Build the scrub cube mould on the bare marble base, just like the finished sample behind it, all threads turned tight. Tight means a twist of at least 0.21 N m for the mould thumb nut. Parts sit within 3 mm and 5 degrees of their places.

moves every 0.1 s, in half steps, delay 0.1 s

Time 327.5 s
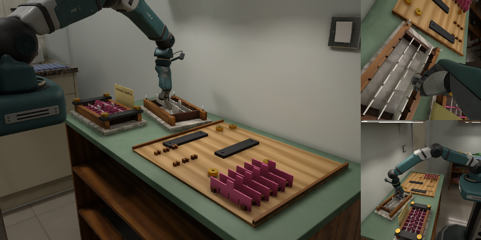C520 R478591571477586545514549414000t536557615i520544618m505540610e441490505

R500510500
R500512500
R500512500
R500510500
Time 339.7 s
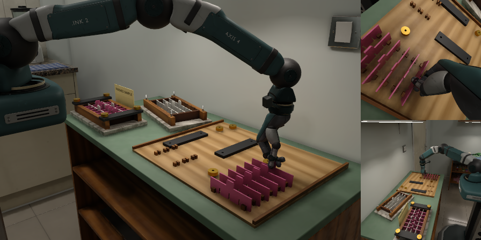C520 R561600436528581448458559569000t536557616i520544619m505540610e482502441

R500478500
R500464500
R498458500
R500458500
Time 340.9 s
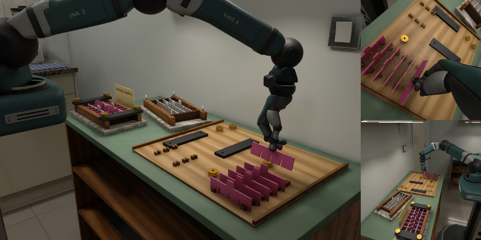C520 R560585436527581448459559569000t536557616i520545619m505540610e479492441

R466450564498522500500
R452466591498530500500
R445488607498536500500
R443500615498540500500
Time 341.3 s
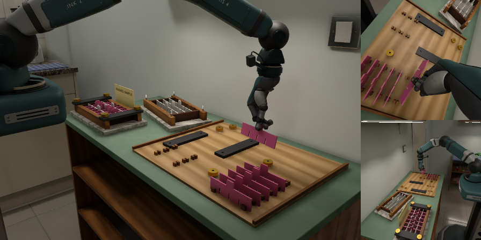C520 R551578453517580442473560576000t536557616i520545619m505540610e474482450

R441500615498540500500
R441498613498540500500
R441500613498540500500
R443500613498540500500
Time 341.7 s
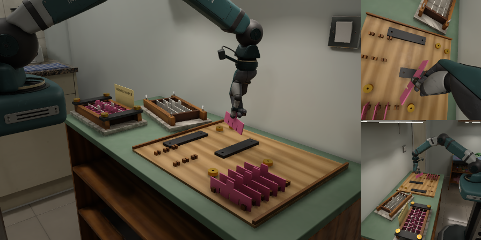C520 R538578477500579439496561579000t536557616i520545619m505540610e469478461

R441502613498540500500
R441500613498540500500
R441500611498538498500
R441500611500540498500
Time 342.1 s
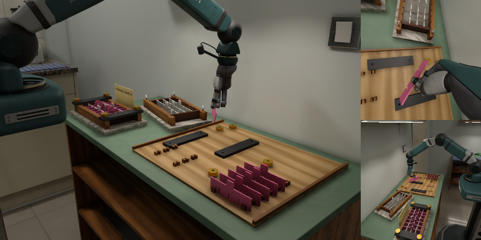C520 R525578501483579441519562576000t536557616i520545619m505540610e463477472

R441500611500540498500
R441500613498540498500
R443500611498540500500
R441500611500540498500
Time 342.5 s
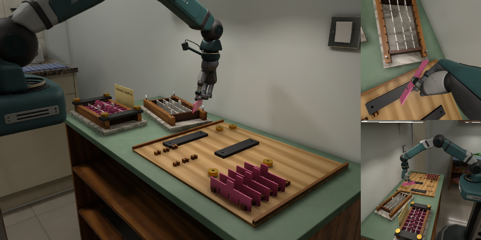C520 R512578525467578447540562567000t536557616i520545619m505540610e458480483

R441500611500540498500
R439500610500540498500
R441500609500540498500
R441502609500540498500
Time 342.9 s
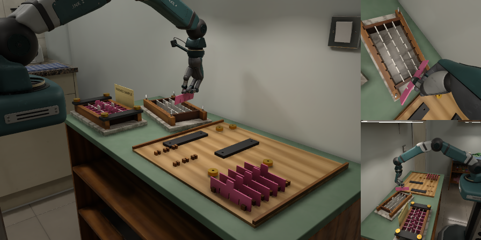C520 R499578548454579458558562553000t536557616i520545619m505540610e452485493

R441500611500540498500
R441500611500540500500
R441502607500538500500
R446518593500534498500
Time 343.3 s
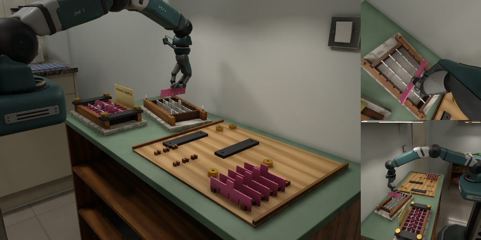C520 R486578572445579472571562534000t536557616i520545619m505540610e446496503

R455534575500528498500
R473542546500518500500
R491540521
R500526506
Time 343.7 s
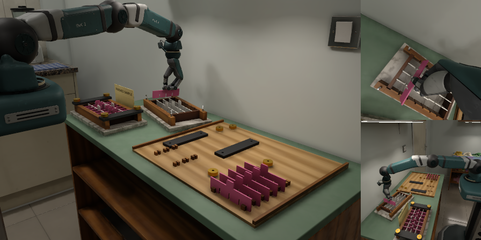C520 R480586583442579480575562523000t536557616i520545619m505540610e444511509

hold
hold
hold
R500502498
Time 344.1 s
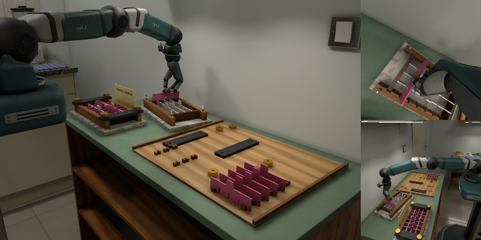C520 R480587583442579480575561524000t536557616i520545619m505540610e444512509

R500506498
R500508498
R500510500
R500510500
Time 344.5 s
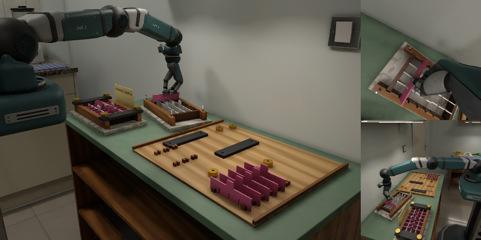C520 R480589583442579480575561524000t536557616i520545619m505540610e444512509

R500510500
R500510500
R498512502
R496516502
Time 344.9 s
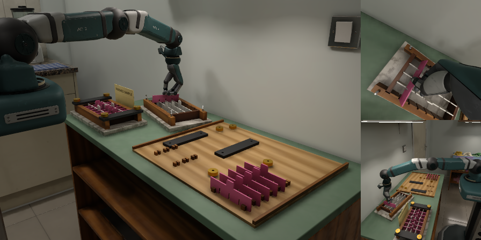C520 R480590584442579480575561524000t537557616i520544618m505540610e444514509

R496518502500500500500
R500500500
R498498500
R498498500
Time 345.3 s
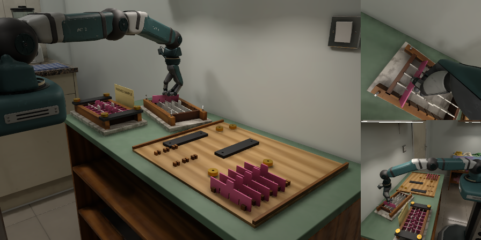C520 R480590584442579480575561524000t537557616i520543618m505540610e444514509

hold
hold
hold
R498500500
R498498500
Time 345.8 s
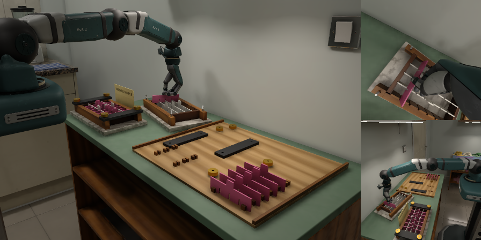C520 R480590584442579480575561524000t537557616i520543618m505540610e444514509

R500496500
R502496500500502500500
R504500498
R504502498
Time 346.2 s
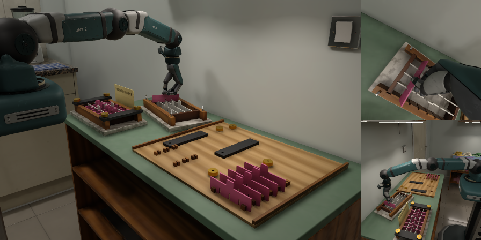C520 R480590584442579480576561523000t537557616i520543618m505540610e444514509

R502504500
R500504500
R500504498
R500504498
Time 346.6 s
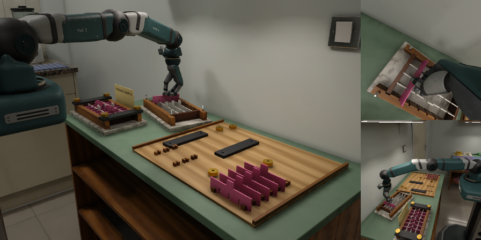C520 R480591584442579481576561523000t537557616i520543618m505540610e444514509

hold
R498504500
hold
R500502502
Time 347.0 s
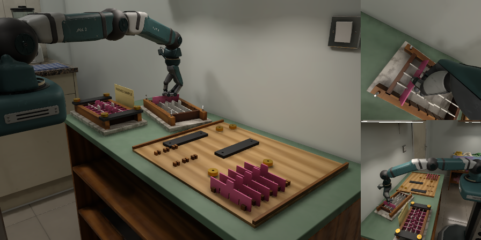C520 R480591584442579481576561524000t537557616i520543618m505540610e444514509

R502502502
R504504500
hold
R502506500
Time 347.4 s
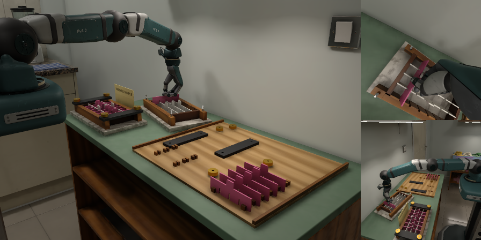C520 R480591584442579481576561524000t537556617i520542618m505540610e444516509

R500508500
R496510500
R494512500
R494514500
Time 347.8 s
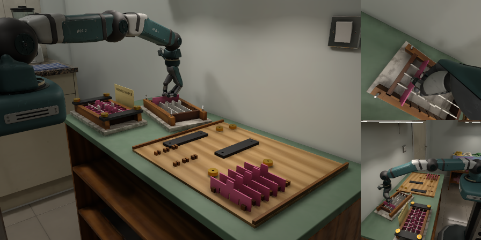C520 R479593584442579481576561524000t537556616i520542618m505540610e443515510

R494516498
R496516498
R498516498
R498518498
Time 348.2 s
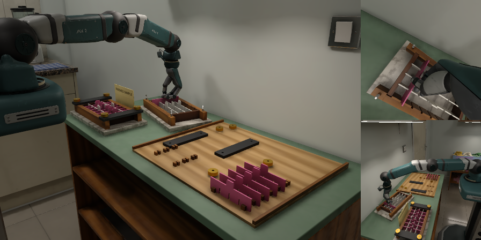C520 R479595585442579481576561524000t537557616i520542618m505540610e443517510

R500516496
R500512496
hold
hold
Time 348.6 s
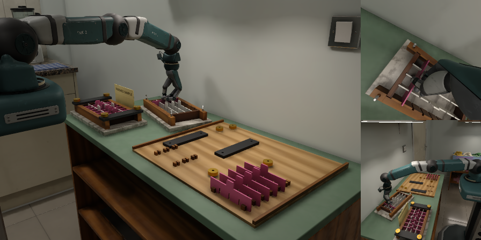C520 R479596585442579481576561524000t537557616i520542618m505540610e443518510

hold
Rt503493503i500499500
Rt505488505i500499500
Rt505485505i500500499
Rt505486504i500501500
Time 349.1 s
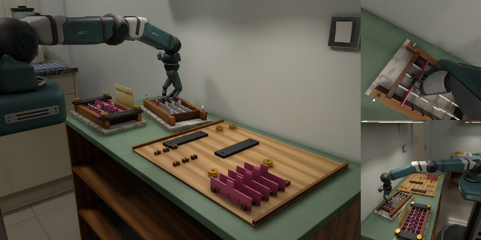C520 R479597584442579481576561523000t541549619i520542618m505540610e443518510

Rt504497500
Rt502505498
Rt500508497
Rt500506497
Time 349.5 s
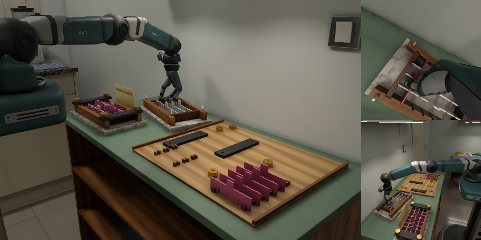C520 R479597584442579481576561523000t545545620i520543618m505540610e443518510

Rt500503498
hold
hold
R500482498t502500499
R502464494
